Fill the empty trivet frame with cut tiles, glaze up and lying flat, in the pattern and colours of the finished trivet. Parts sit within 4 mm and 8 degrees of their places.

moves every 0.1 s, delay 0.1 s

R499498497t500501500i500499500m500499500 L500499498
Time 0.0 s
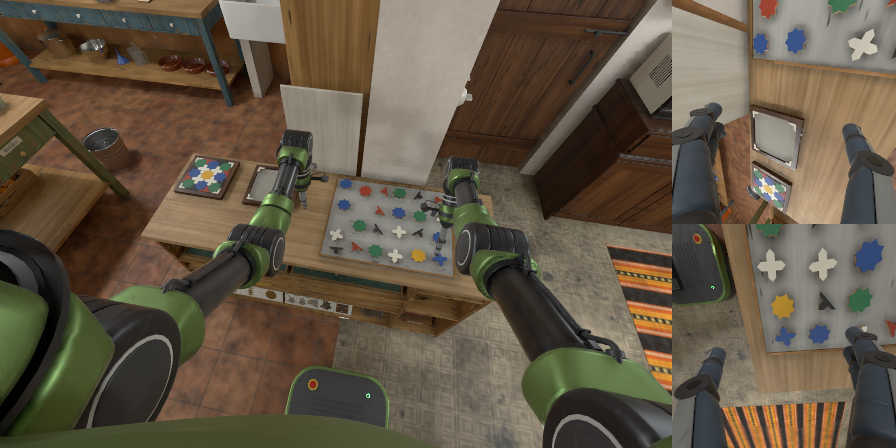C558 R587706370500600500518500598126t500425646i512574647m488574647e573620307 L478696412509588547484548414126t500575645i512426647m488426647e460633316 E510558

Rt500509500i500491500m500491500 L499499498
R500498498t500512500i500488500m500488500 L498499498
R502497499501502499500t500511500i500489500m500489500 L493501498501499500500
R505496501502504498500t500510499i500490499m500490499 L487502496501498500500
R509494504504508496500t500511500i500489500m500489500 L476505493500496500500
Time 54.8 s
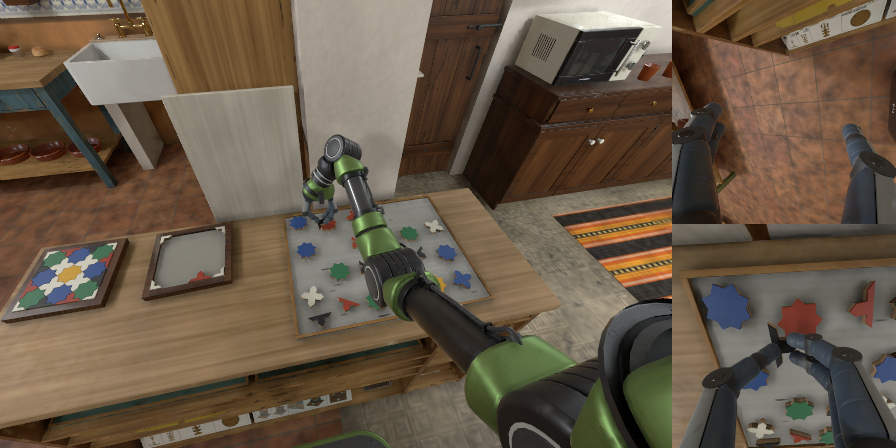C547 R488653405502600500597498522008t500487644i512512646m488513647e528617328 L370708242456590505589544489126t500575645i512426647m488426646e464653231 E488547

hold
B500504500
B500512500
B500522500
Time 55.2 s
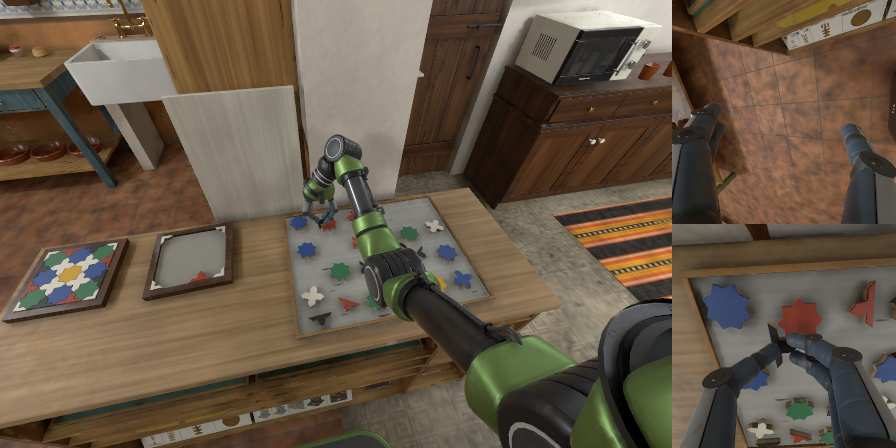C547 R488654405502600500597499522008t500487644i512512646m488513647e527617328 L369708242456590505589544489126t500575645i512426647m488426646e463653231 E488547

B500530500
R496499498501500499500 B501538501
B501545501
B500552500
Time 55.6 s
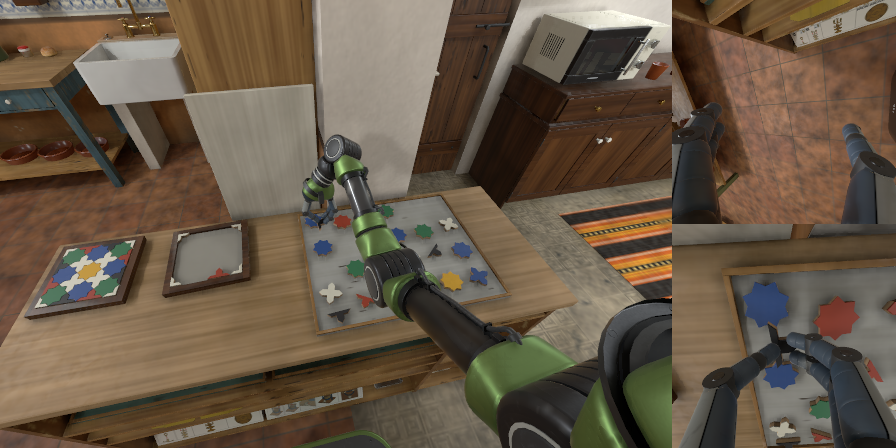C547 R485659406502600500597498525008t500487644i512512646m488513647e528622331 L370713241456590504589544491126t500575645i512426647m488426646e467658232 E488547

B500557500
B501562501
B501566501
B501568501
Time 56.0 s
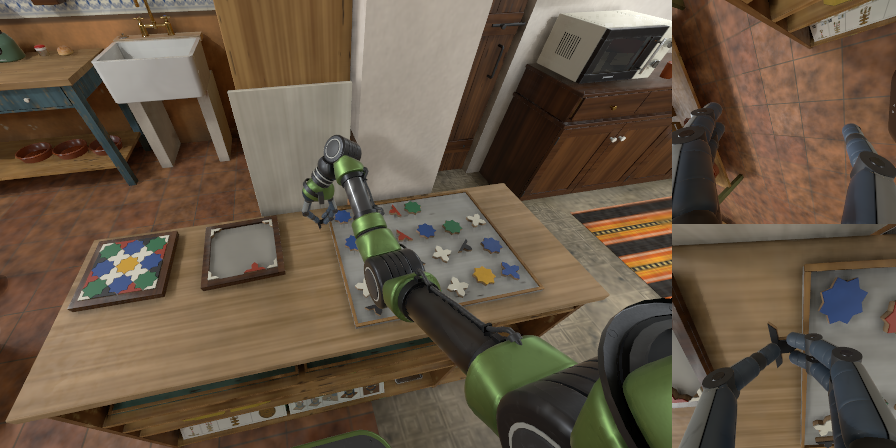C547 R486660401502600501597498525008t500487644i512512646m488513647e531623325 L371714235456590504589544491126t500575645i512426647m488426646e469659227 E488547

B501570501
B501570501
R501499499 B501570500
B500568500
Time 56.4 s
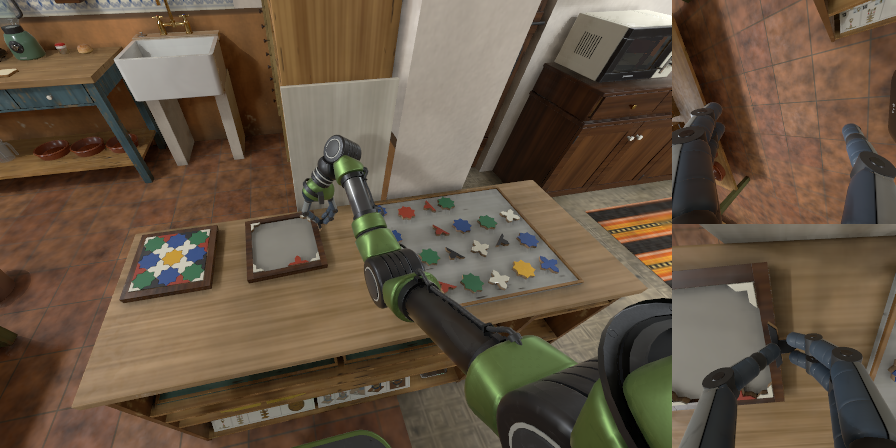C547 R486657402502600501597498525008t500487644i512512646m488513647e532620327 L372711236456590504589544492126t500575645i512426647m488426646e471656229 E488547

B500565501
B501560501
B501555501
B500550500
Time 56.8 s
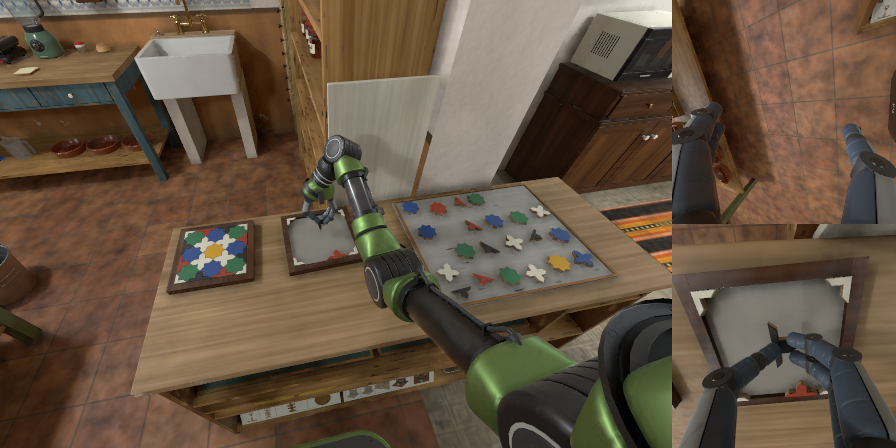C547 R485655401502600501597497525008t500487644i512512646m488513647e530619326 L372710235456590504589544492126t500575645i512426647m488426646e469654228 E488547

B500543500
B501535500
B500527501
B500519501
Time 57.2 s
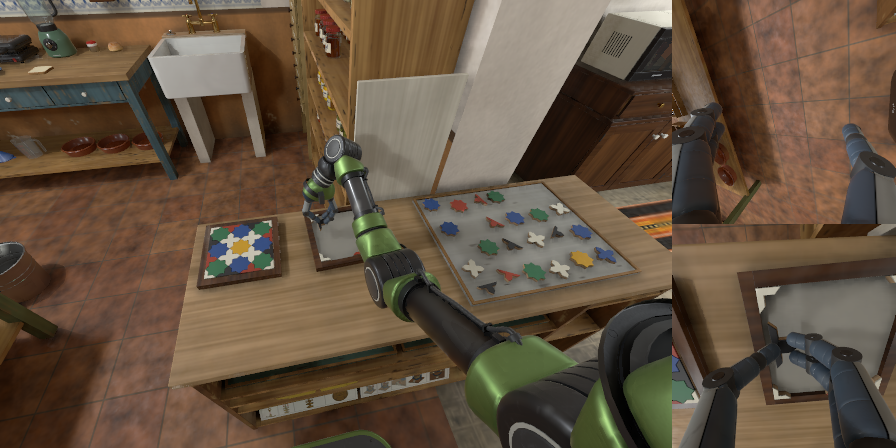C547 R485659402503600501597497524008t500487644i512512646m488513647e528623326 L370714236456590504589544491126t500575645i512426647m488426646e466658228 E488547

B500510500
hold
hold
hold
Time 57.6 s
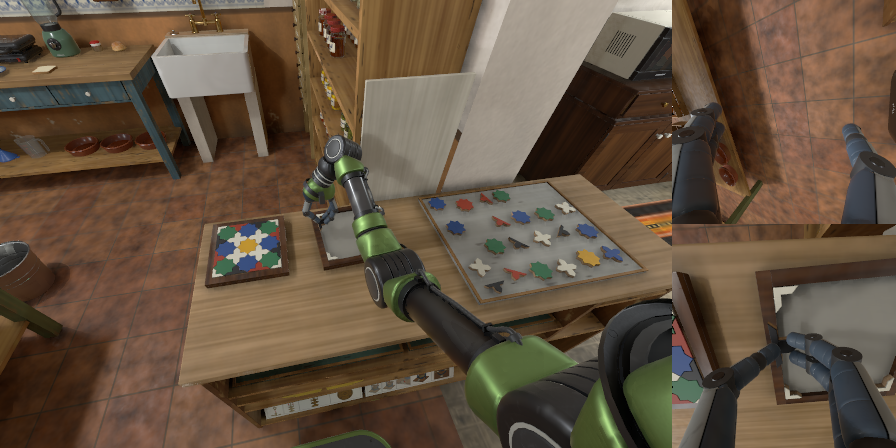C547 R487658406502600501597498524008t500487644i512512646m488513647e528621329 L372712241456590504589544491126t500575645i512426647m488426646e466657232 E488547

hold
hold
hold
hold
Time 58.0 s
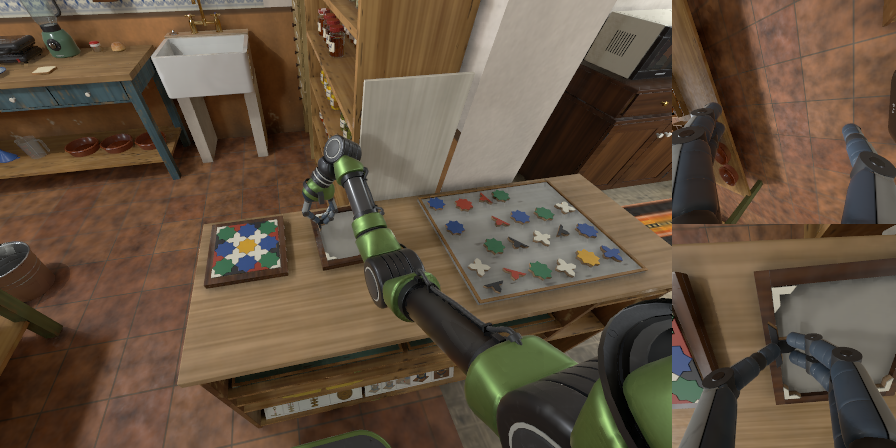C547 R486658406502600501597498524008t500487644i512512646m488513647e527621329 L371712241456590504589544491126t500575645i512426647m488426646e465657232 E488547

hold
R503502500500502500500
R504505500500504500500
R504509500500505501500
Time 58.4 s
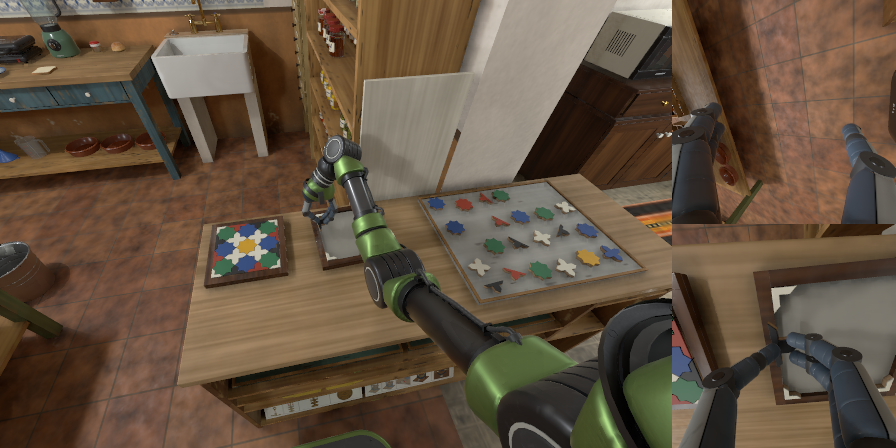C547 R487658406502600501597498523008t500487644i512512646m488513647e527621329 L371712241456590504589544491126t500575645i512426647m488426646e465657232 E488547

R503511500500505501500
R503512500
R502511499
R501509499
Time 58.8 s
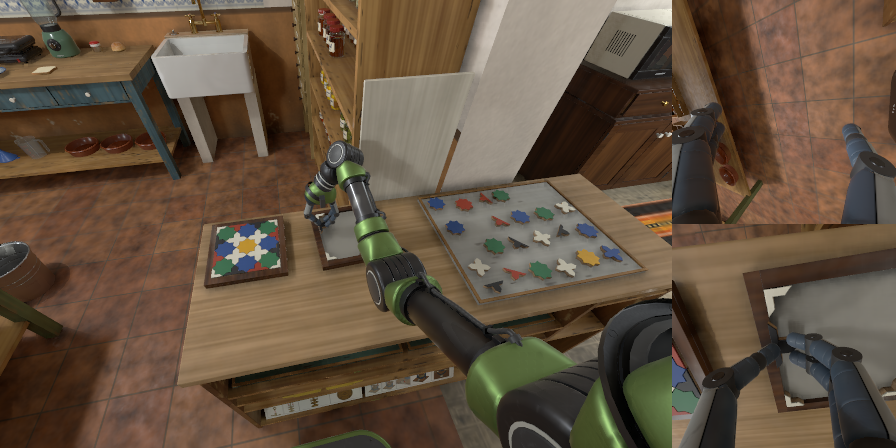C547 R488662406502600500598498518008t500487644i512512646m488513647e528623328 L371712241456590504589544491126t500575645i512426647m488426646e465657232 E488547

R500507499
R500505499
R500503499
hold
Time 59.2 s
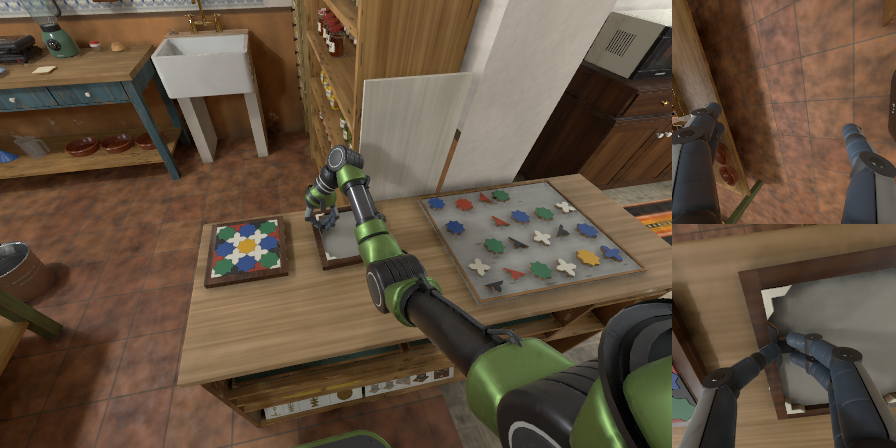C547 R488664406502600500598498518008t500487644i512512646m488513647e528624328 L371712241456590504589544491126t500575645i512426647m488426646e465657232 E488547

R501500499
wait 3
Rt500508497i500494498
Rt500504499i500498499m500496498
R500498499t500498501i500502501m500501500
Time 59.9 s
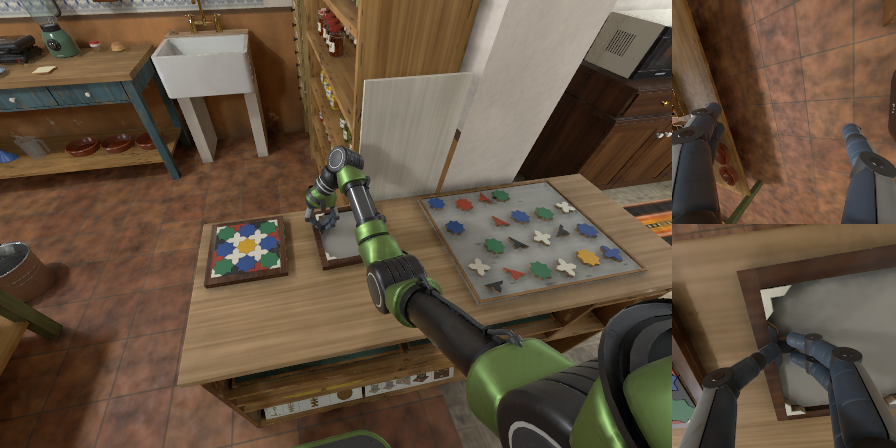C547 R488665406502600500598498518008t500487644i512512646m488513647e529624327 L371712241456590504589544491126t500575645i512426647m488426646e465657232 E488547

R500496499t500496501i500504501m500503500
R502493499500501500500t500494501i500506501m500505500
R504490498t500496500i500504500m500504500
R513487495500505500500t500498500
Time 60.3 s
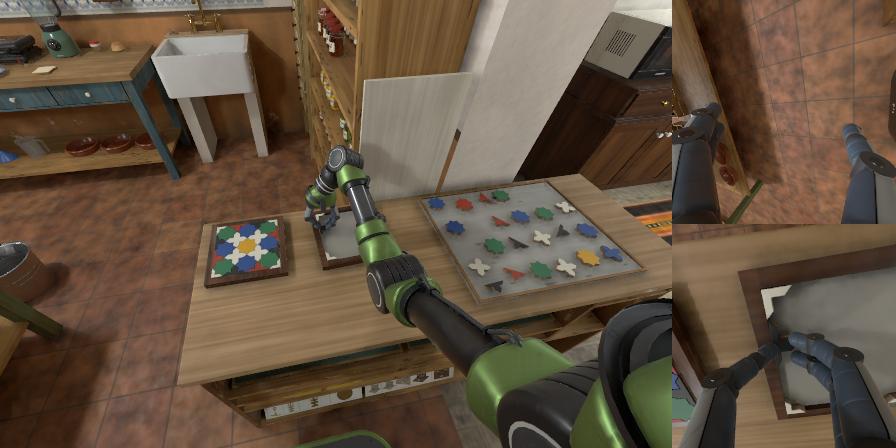C547 R488664406502600500598498518014t500484645i512515647m488515646e528624328 L371712241456590504589544491126t500575645i512426647m488426646e465657232 E488547

R526486491500509500500
R545487486500517500500
R563490480500524500500
R577494475500530500500
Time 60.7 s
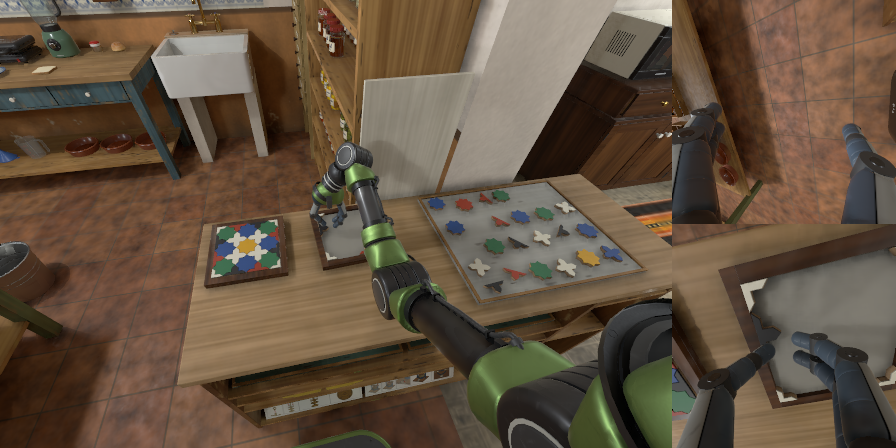C547 R495660404502600500600498509018t500482645i512517646m488517646e532628325 L371712241456590504589544491126t500575645i512426647m488426646e465657232 E488547

R585497472500534500500
R589499471499536500500
R591499471499538500500
R592499471499539500500
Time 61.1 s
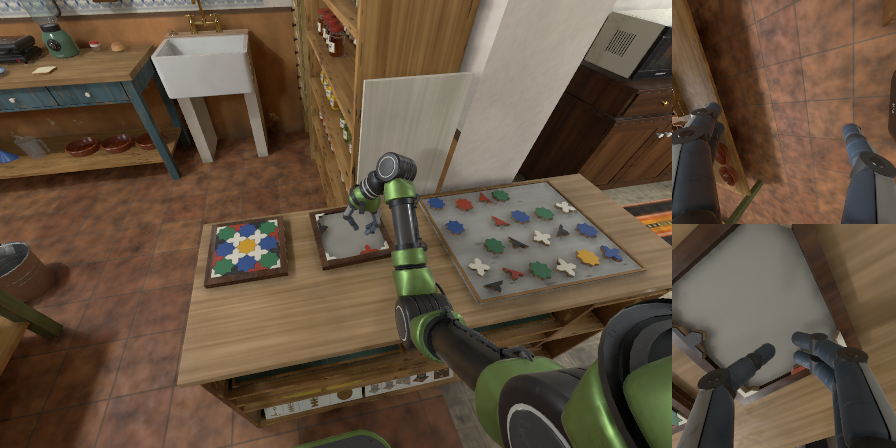C547 R522658396501600500596499472018t500482645i512517646m488517646e544640314 L371712241456590505589544491126t500575645i512426647m488426646e465657232 E488547

R592500470499540499500
R592500470499541499500
R592500470499542499500
R592500471500543499500
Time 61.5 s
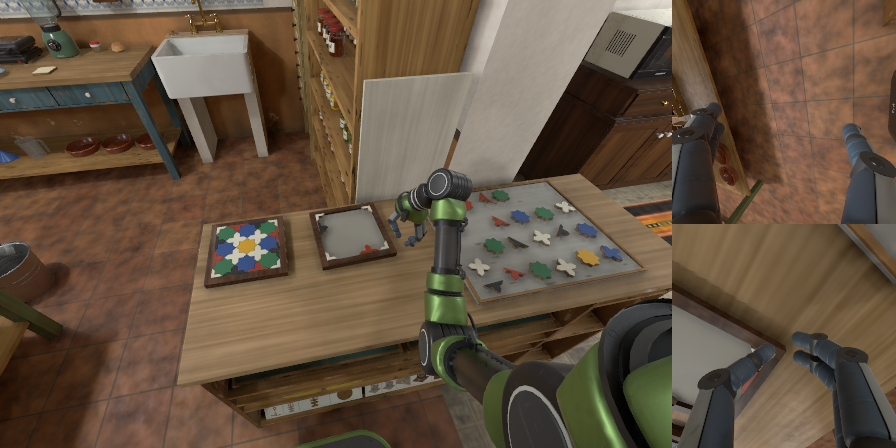C547 R552658386500600499574499433018t500482645i512517646m488517646e555648302 L371712241456590505589544491126t500575645i512426647m488426646e465657232 E488547

R592500471500543499500
R592500470500543499500
R592499471499543499500
R591500471499543499500
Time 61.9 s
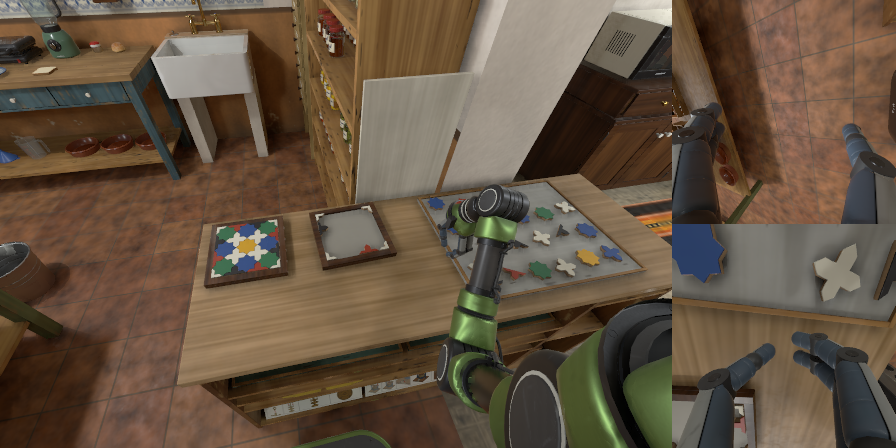C547 R582658377499600499534499406018t500482645i512517646m488517646e563651294 L370712241456590505589544491126t500575645i512426647m488426646e465657232 E488547

R589501472499541499500
R580502474500537499500
R567503479500531498500
R549504484500523498500
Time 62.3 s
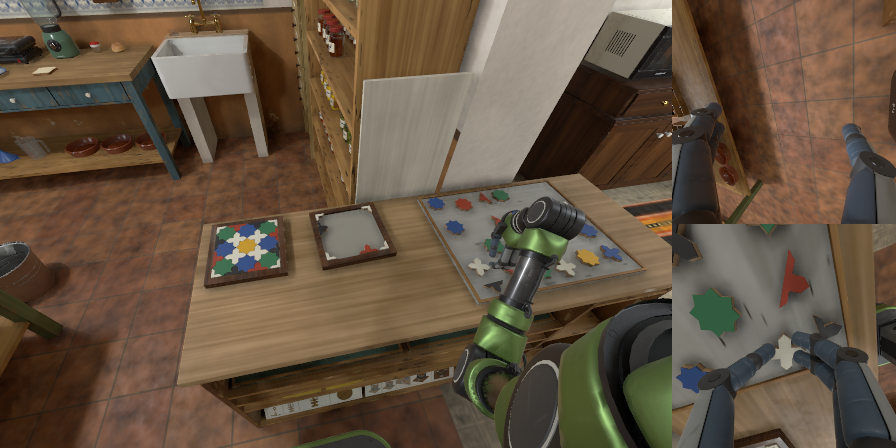C547 R611656365498600498487498401018t500482645i512517646m488517646e571648288 L370709237456590504589544491126t500575645i512426647m488426646e465654228 E488547

R531503490499514499500
R517501495499507499500
R507500498
R502499498500501499500
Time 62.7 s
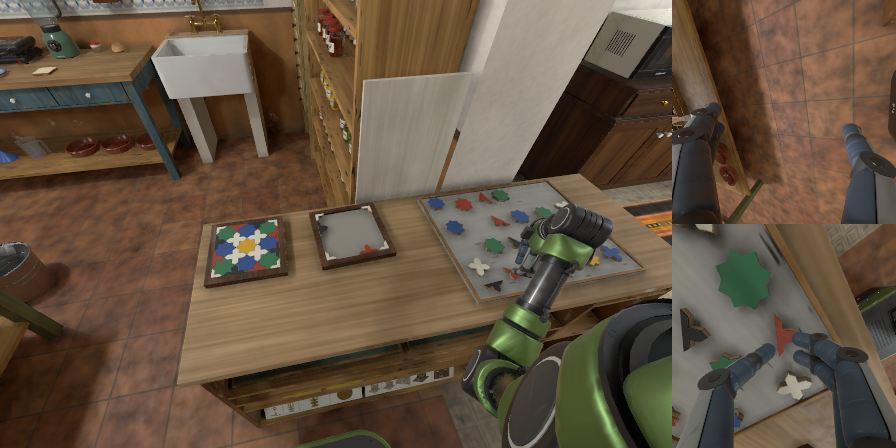C547 R623658361498600498467498406018t500482645i512517646m488517646e574647287 L370709237456590504589544491126t500575645i512426647m488426646e465654228 E488547

hold
R500499499
hold
hold
hold
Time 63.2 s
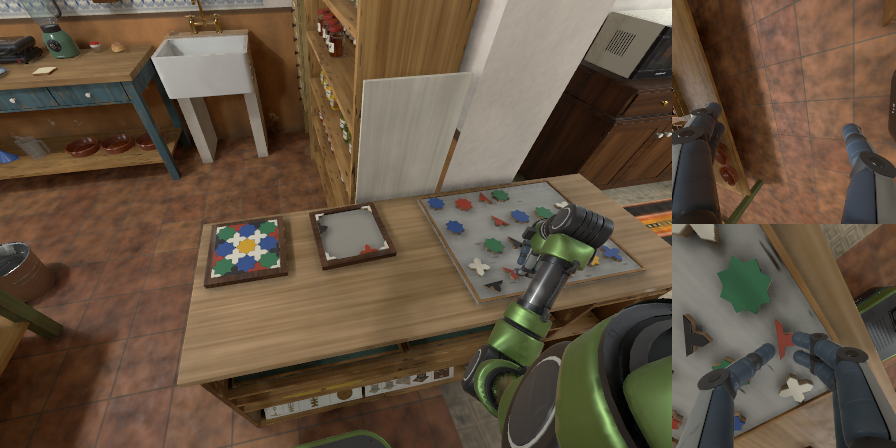C547 R624658361499600498466498406018t500482645i512517646m488517646e575647287 L370709237456590504589544491126t500575645i512426647m488426646e465654228 E488547

hold
hold
R499499499
R498498499
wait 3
R498502497
R496505496500501500500
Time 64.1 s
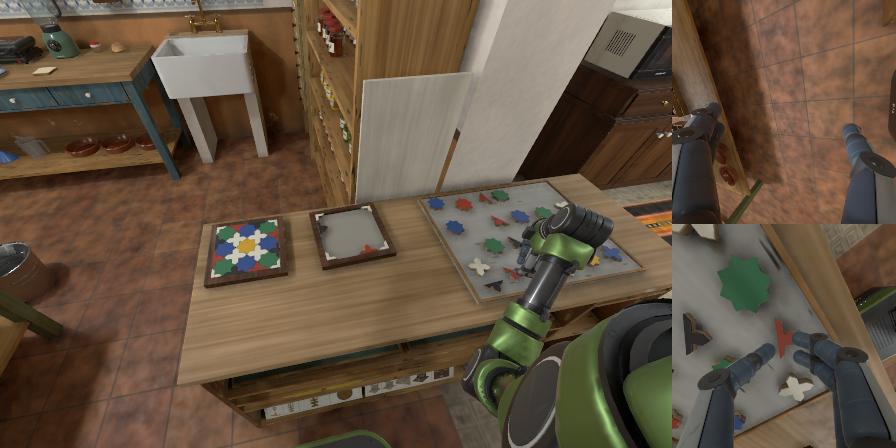C547 R624657361499600498466498406018t500482645i512517646m488517646e574647287 L370709237456590504589544491126t500575645i512426647m488426646e465654228 E488547

R496510496
R497512497501501500500
R498513498501501500500
R499510499
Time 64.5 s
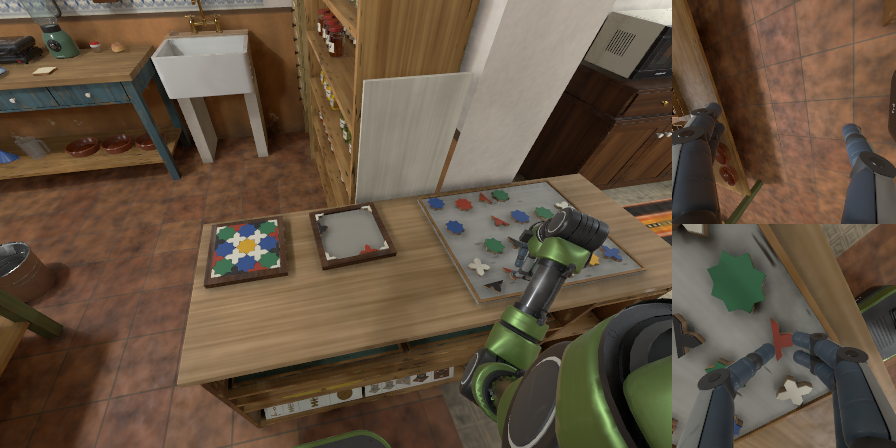C547 R623660360499600498466498406018t500482645i512517646m488517646e573649285 L370709237456590504589544491126t500575645i512426647m488426646e465654228 E488547

R499506499
R500503499t500504500i500496500m500496500
Ri500495500
Rt500504500m500495500
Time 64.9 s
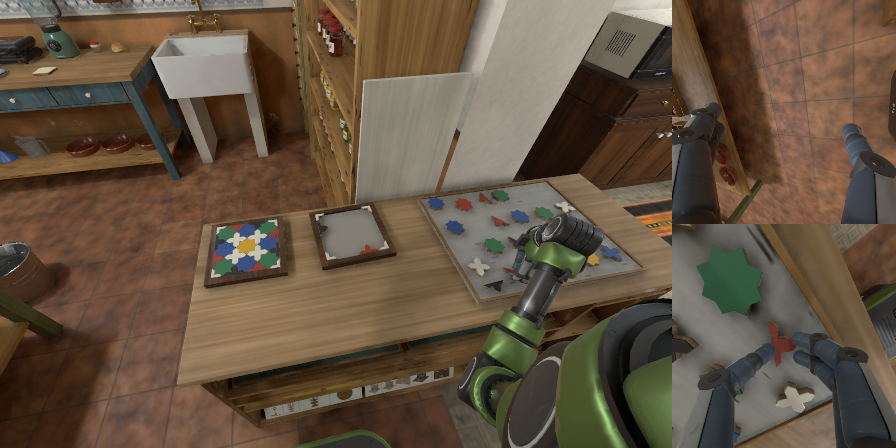C547 R623663360499600499465499406017t500482645i512516646m488517646e572649284 L370709237456590504589544491126t500575645i512426647m488426646e465654228 E488547

R499500499t500501500i500499500m500499500
Rt500506497i500496498m500496498
Ri500495498m500496498
R500498499t500507497i500494498m500495498
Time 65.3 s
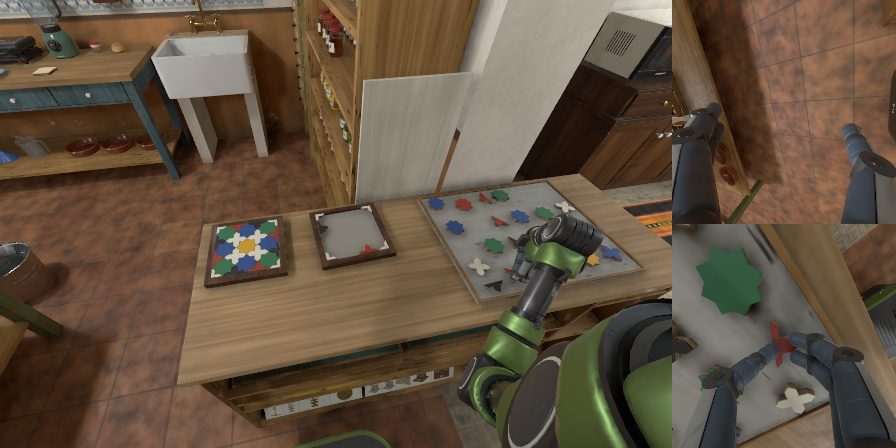C547 R623663360499600499465499406009t500487644i512513646m488513646e572649284 L370710237456590504589544491126t500575645i512426647m488426646e465654228 E488547

R500491499
R499483499t500506498i500494498m500495498
R496478500500499500500t500507497i500493497m500494497
R491478501500496500500t500508497
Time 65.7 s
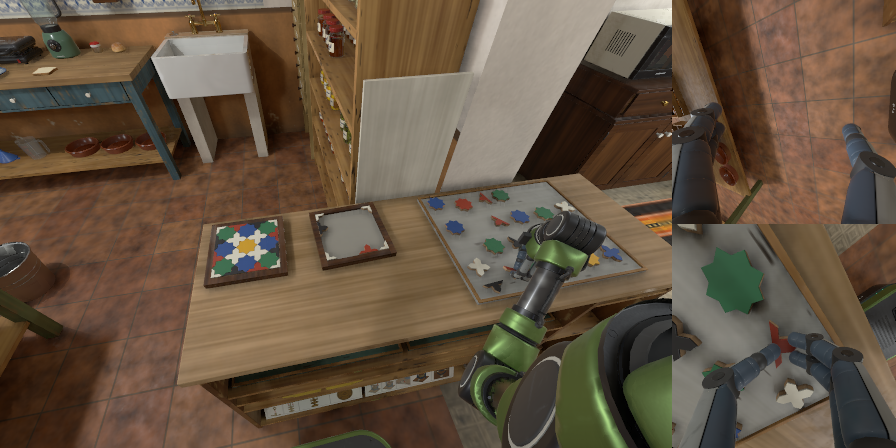C547 R623660360499600499465499406008t500487644i512513646m488512646e572649284 L370709237456590504589544491126t500575645i512426647m488426646e465654228 E488547

R479482503500490500500
R464488506500483500500t500510496i500491496m500492497
R446493510500475500500
R431496514500468500500t500511495i500490496m500491497
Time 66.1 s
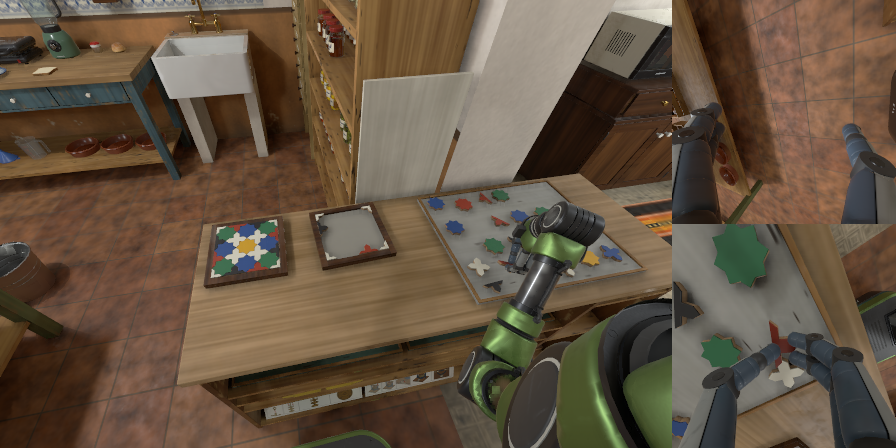C547 R615655361500600499477499403008t500487644i512513646m488512645e572648286 L370709237456590504589544491126t500575645i512426647m488426646e465654228 E488547

R421498516500462500500
R415498517500459500500t500513494i500489495m500490496
R413499517500457501500t500514494i500488495m500489496
R412499517500457501500t500515493m500489495
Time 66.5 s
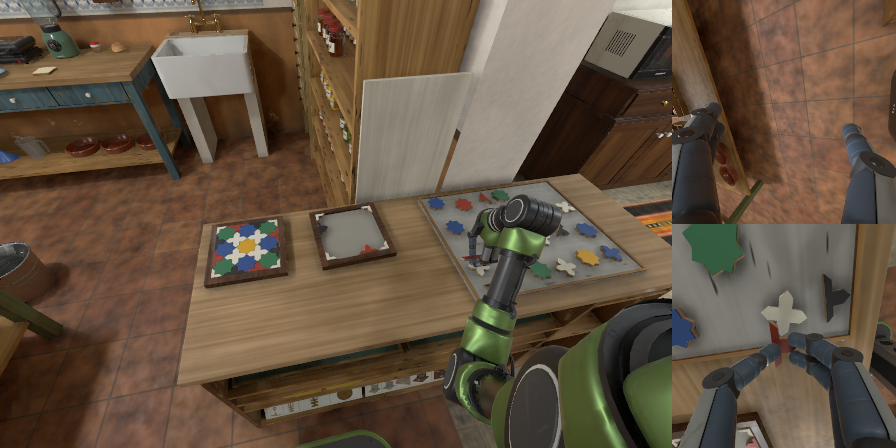C547 R590657370501600498519498402008t500487644i512513646m488512646e565652290 L370712241456590504589544491126t500575645i512426647m488426646e465657232 E488547

R412499517500457501500i500487495m500488495
R412499517500457501500t500516492i500486494
R412499517500457501500m500487494
R412499517500457501500
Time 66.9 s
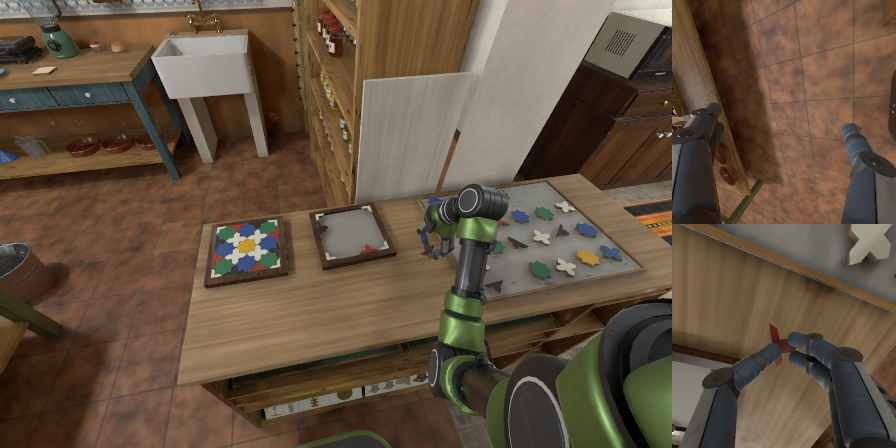C547 R561657376502600499563498423008t500488644i512513646m488512646e558652294 L370712241456590504589544491126t500575645i512426647m488426646e465657232 E488547

R412499518500457501500
R411499518500458501500
R411499518500459501500
R412499517500460501500
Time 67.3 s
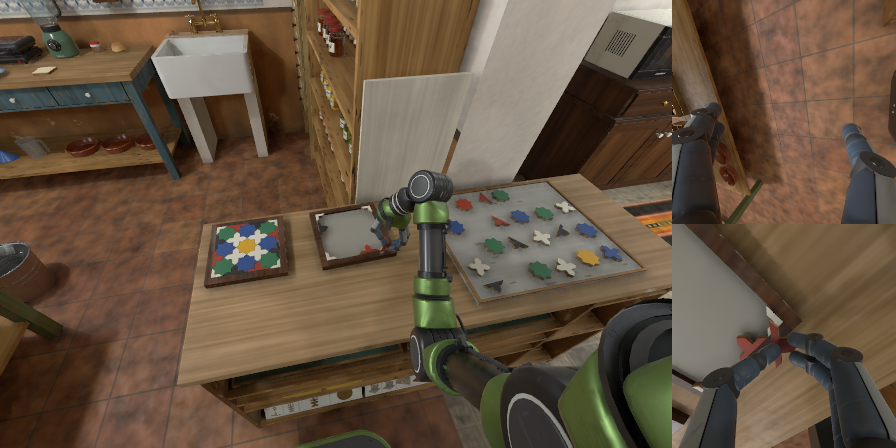C547 R532657382503600499592497462008t500488644i512513646m488512646e550648302 L371712241456590504589544491126t500575645i512426647m488426646e465657232 E488547

R415500517500461501500
R419502516500464501500
R430504513500470501500
R444505510501476501500
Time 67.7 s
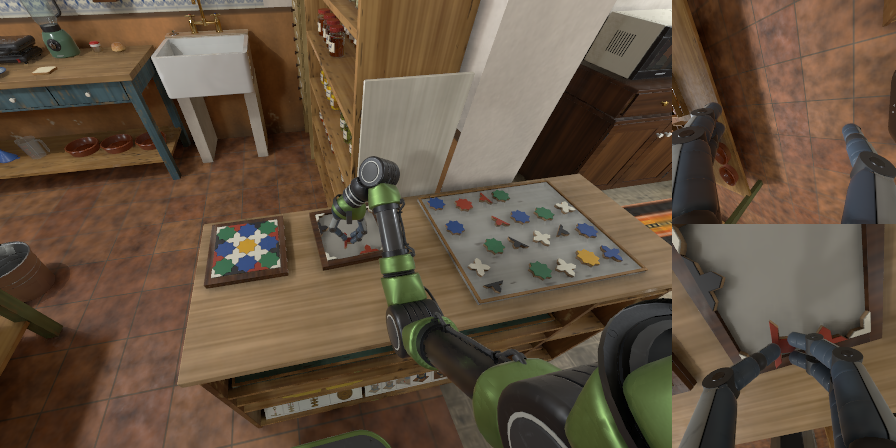C547 R504658388503600500600497505008t500488644i512513646m488512646e538641312 L371712241456590504589544491126t500575645i512426647m488426646e465657232 E488547

R463504507501484501500
R479502504501491501500
R491501501t500511495i500491496m500491496
R497500500m500492497
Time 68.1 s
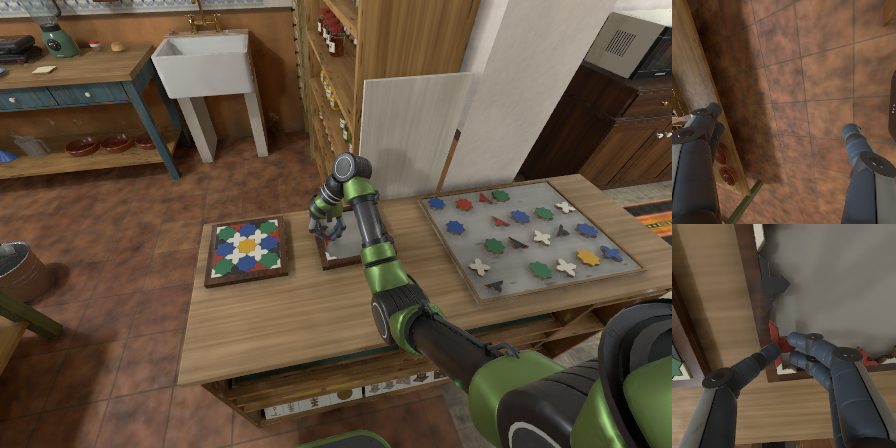C547 R492659390502600501597497522008t500487644i512513646m488512646e531635317 L371712241456590504589544491126t500575645i512426647m488426646e465657232 E488547

hold
R500499499500500501500
hold
R501499499
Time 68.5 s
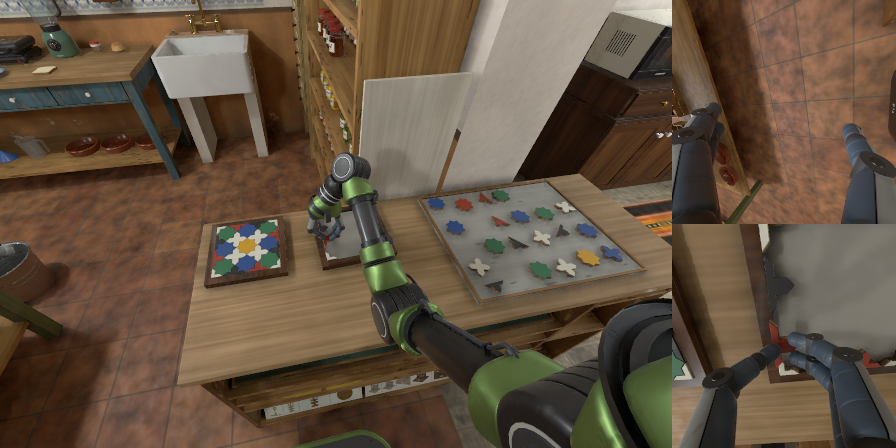C547 R491659391502600501597498523008t500488644i512513646m488512646e531635317 L371712241456590504589544491126t500575645i512426647m488426646e465657232 E488547

hold
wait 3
R502500499
hold
hold
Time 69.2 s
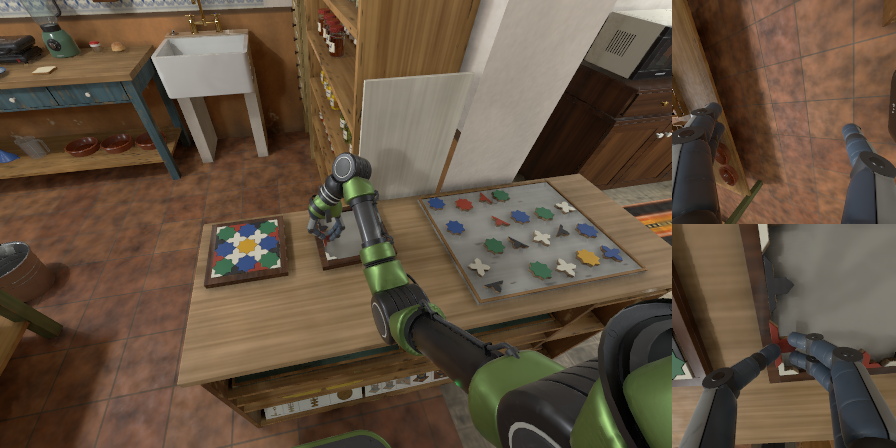C547 R491659390501600501597499523008t500488644i512513646m488512646e531635317 L371712241456590504589544491126t500575645i512426647m488426646e465657232 E488547

hold
hold
R500503499500499499500
R500507500
R499510500
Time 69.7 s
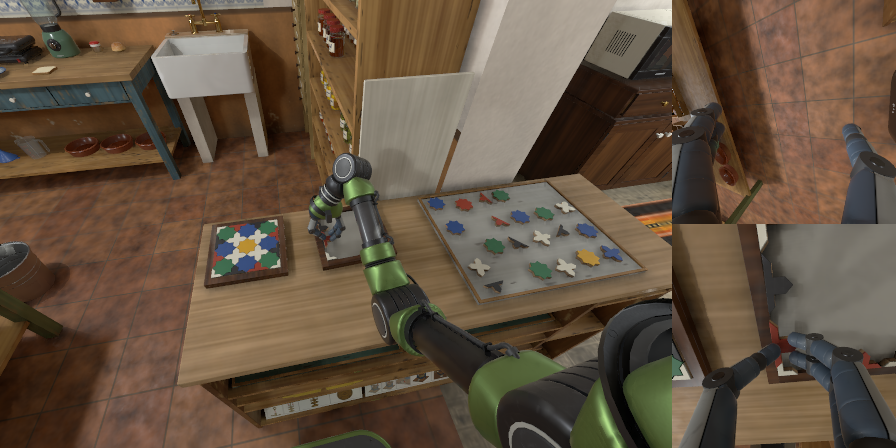C547 R492660390502600501597498523008t500488644i512513646m488512646e531635317 L371712241456590504589544491126t500575645i512426647m488426646e465657232 E488547

R500510499
R500509499
R500507499
R500505499
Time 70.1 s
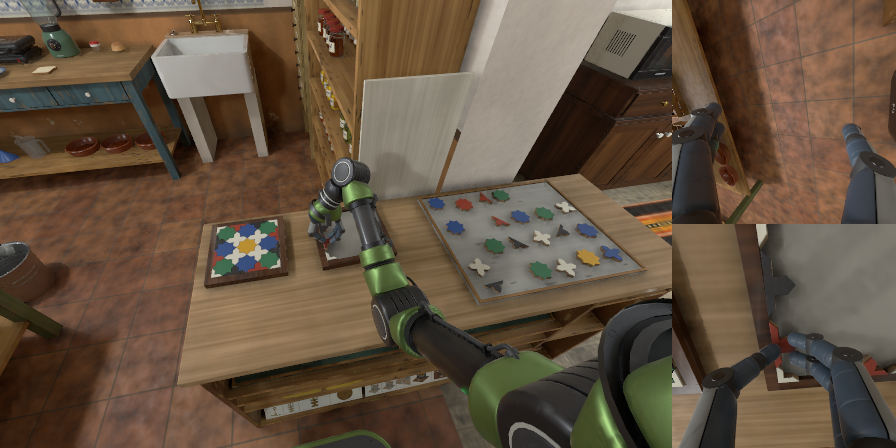C547 R492664391502600501597498524008t500488644i512513646m488512646e531636317 L371712241456590504589544491126t500575645i512426647m488426646e465657232 E488547

R500503499
hold
hold
hold
Rt500510496
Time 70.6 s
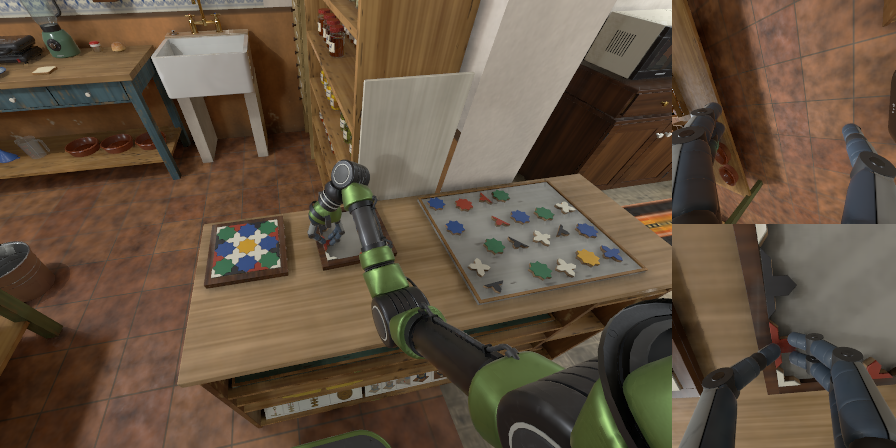C547 R491665391502600501597498524008t500488644i512513646m488512646e531636316 L371712241456590504589544491126t500575645i512426647m488426646e465657232 E488547

Rt500507497i500494497m500494497
Rt500501500i500499499m500499499
R501497499t500496501i500502500m500503500
R501495499t500494502i500504501m500505501
R504491498i500505501
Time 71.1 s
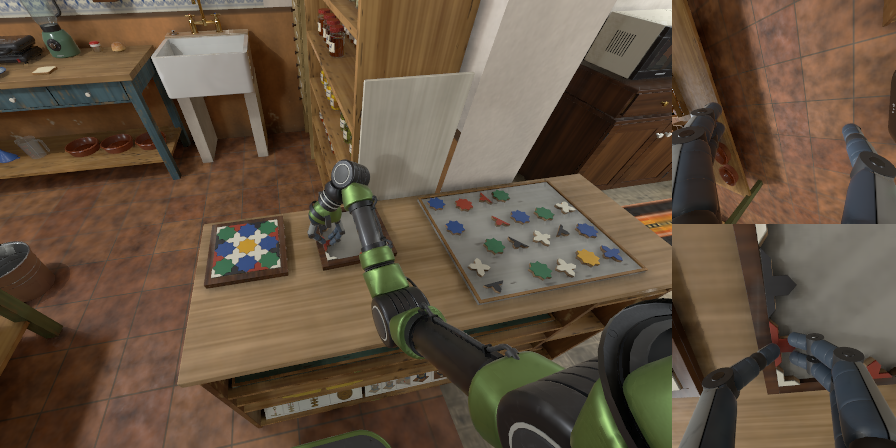C547 R491665391502600501597498524010t500486644i512513646m488513646e531636316 L371712241456590504589544491126t500575645i512426647m488426646e465657232 E488547

R508489497500502500500t500497501i500503501
R521487493500507500500i500501500m500501500
R537486488500512500500
R559488481500519500500
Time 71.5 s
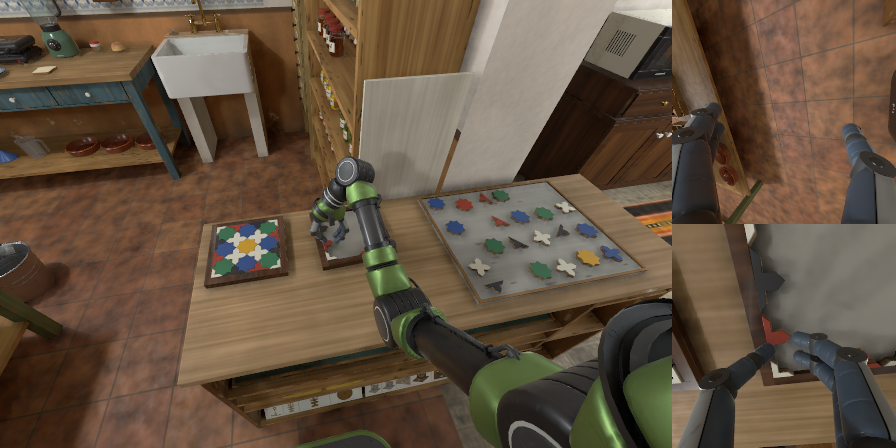C547 R495661389502600501598498520018t500482646i512517647m488517646e532637316 L371712241456590504589544491126t500575645i512426647m488426646e465657232 E488547

R577491475500524500500
R590495471500530500500
R596497469500533500500
R599499468499536500500
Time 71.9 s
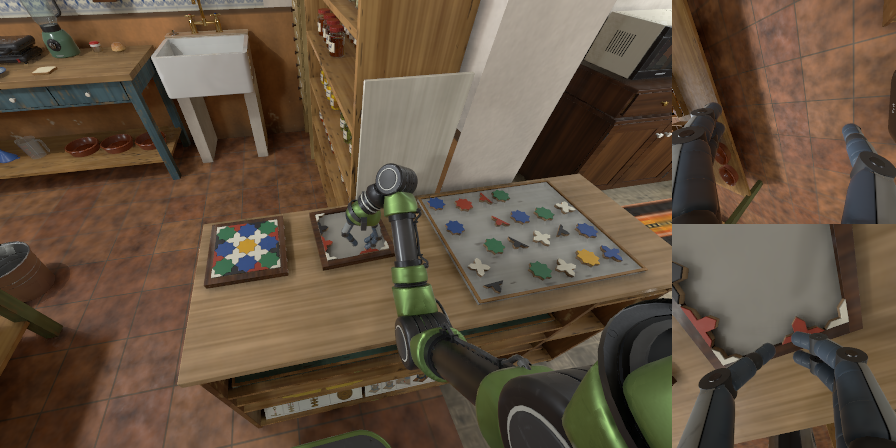C547 R520658382502600501600498492018t500482646i512517647m488517646e543645307 L371712241456590505589544491126t500575645i512426647m488426646e465657232 E488547

R600499468499537499500
R601499467499539499500
R601499467500540499500
R601499467500541499500
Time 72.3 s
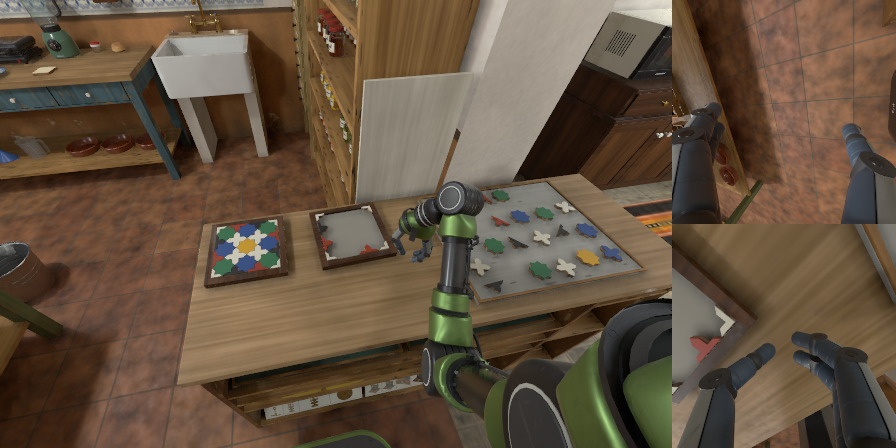C547 R553658371501600499587498451018t500482646i512517647m488517646e555651295 L370712241456590505589544491126t500575645i512426647m488426646e465657232 E488547

R600500467500541499500
R598501468500540499500
R594502470500539499500
R581503474500533499500
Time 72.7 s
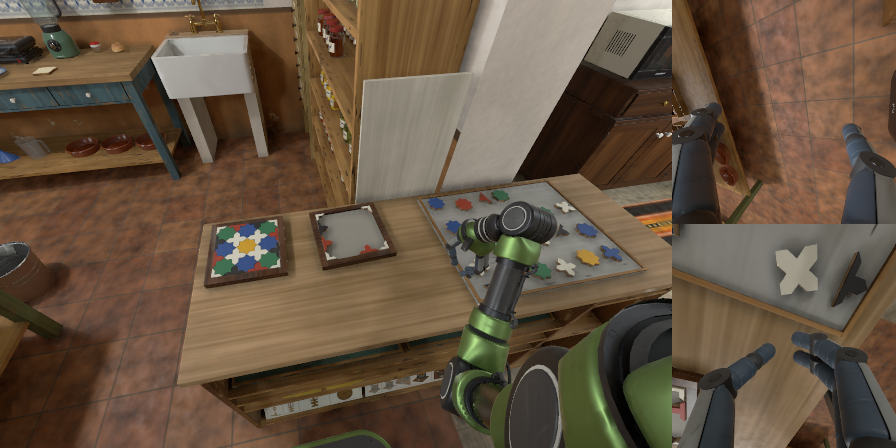C547 R586658361501600499556499417018t500482646i512517647m488517646e563654286 L370712241456590505589544491126t500575645i512426647m488426646e465657232 E488547

R565503479499527499500
R543503486499518499500
R525502492500510499500
R511501496500505499500
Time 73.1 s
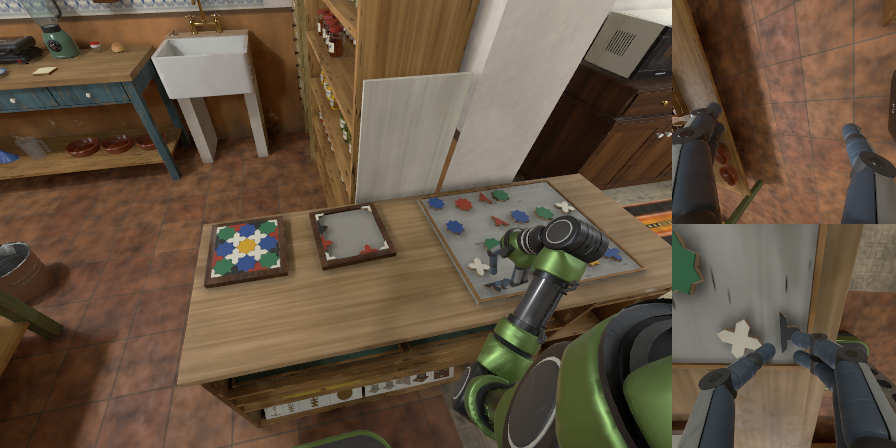C547 R606657351500600498530498405018t500482646i512517647m488517646e569651280 L370709237456590504589544491126t500575645i512426647m488426646e465654228 E488547

hold
hold
hold
R500499499
hold
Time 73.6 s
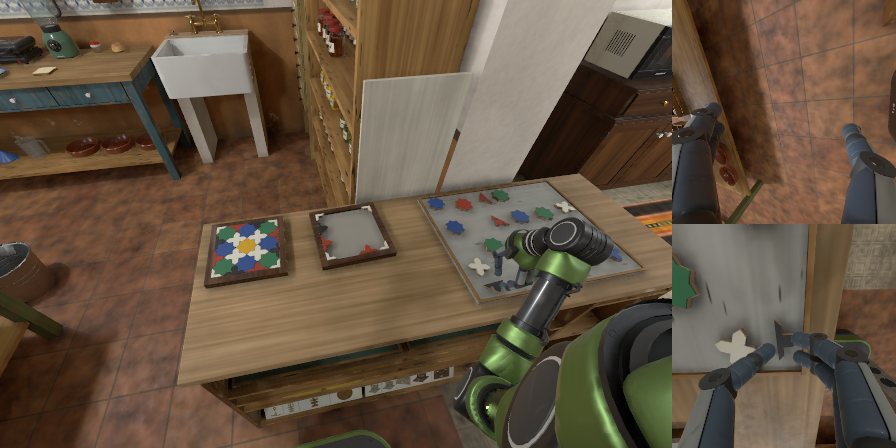C547 R608657351501600498527498404018t500482646i512517647m488517646e569651280 L370710237456590504589544491126t500575645i512426647m488426646e465654228 E488547

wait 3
R499499499
hold
hold
R498502497
R496505495500501500500
R496510495
R497513496500502500500
R498513498
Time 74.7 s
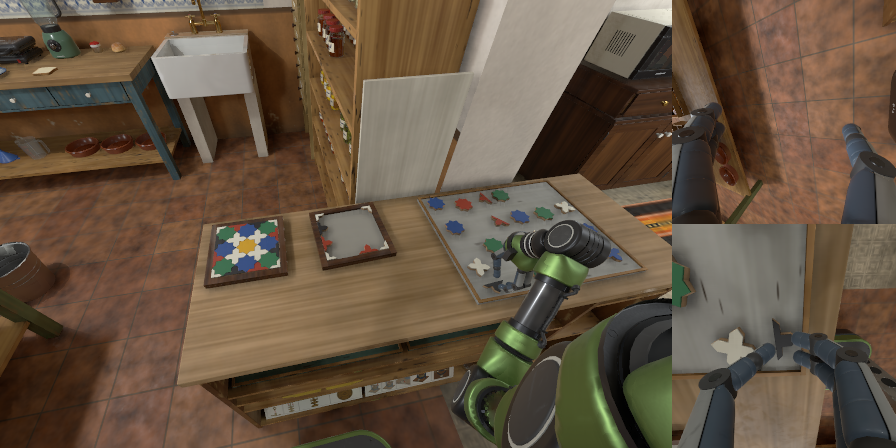C547 R607659350501600498526498404018t500482646i512517647m488517646e568652278 L370710237456590504589544491126t500575645i512426647m488426646e465654228 E488547

R499511499
R499507499
Rt500505500i500496500m500497500
R500501499i500495500m500496500
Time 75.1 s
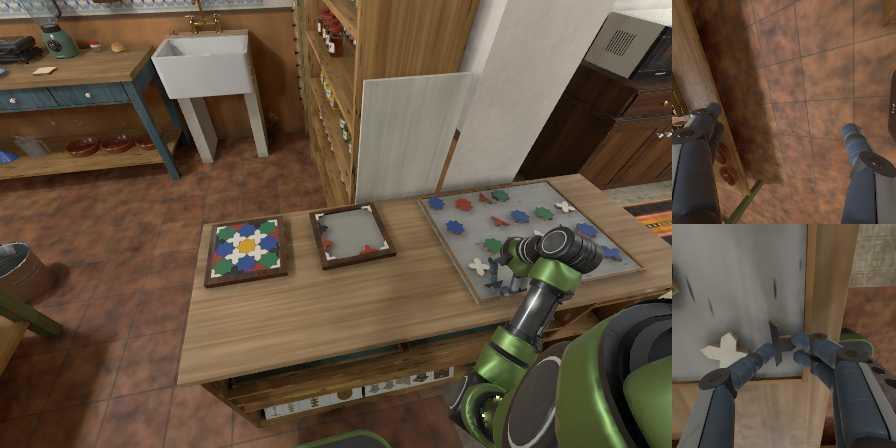C547 R606663350501600498525498403018t500482646i512517647m488517646e566653276 L370710237456590504589544491126t500575645i512426647m488426646e465654228 E488547

Rt500505500i500495500m500496500
Rt500501500i500499500m500499500
Rt500507497i500494498m500495498
Rt500514493i500490495m500491496
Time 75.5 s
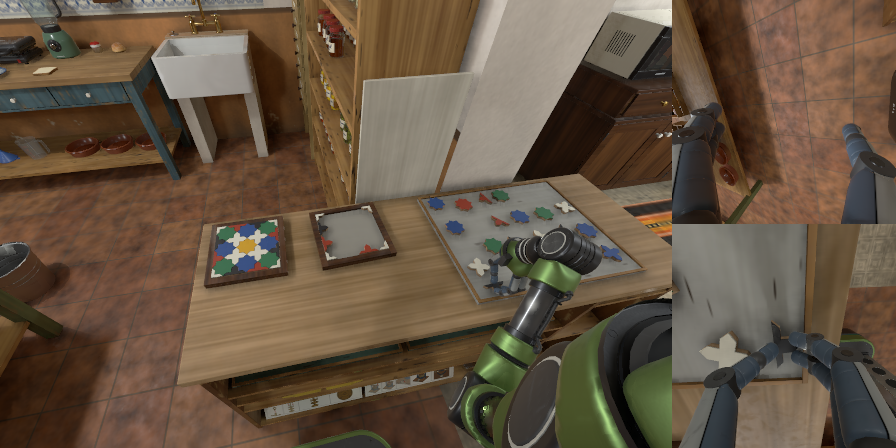C547 R607666353501600498525498403011t500485646i512514647m488515647e566656279 L370712241456590504589544491126t500575645i512426647m488426646e465657232 E488547

R500498499t500515493i500488495m500489496
R500491499m500490496
R500483499t500512495i500489496
R499478500500498500500
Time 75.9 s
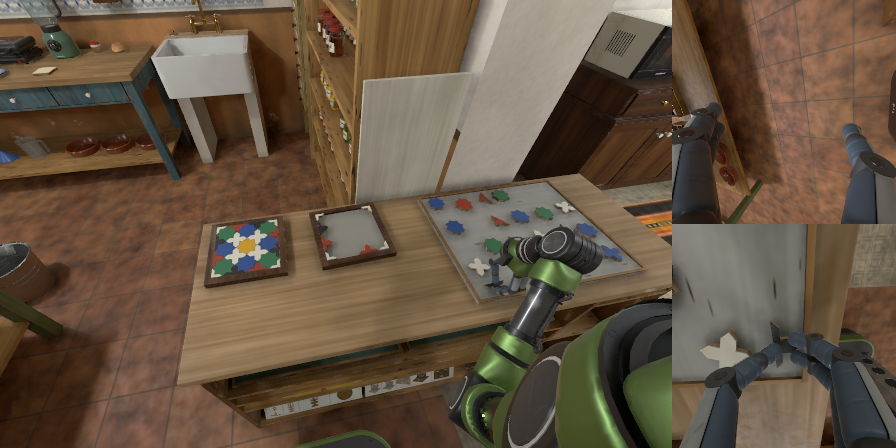C547 R606662350501600498525498403007t500489644i512513647m488514646e566653276 L370710237456590504589544491126t500575645i512426647m488426646e465654228 E488547

R496479501500494500500
R492483505500485500500
R488487510501476500500t500511495i500490496
R482491516505464496500m500491497
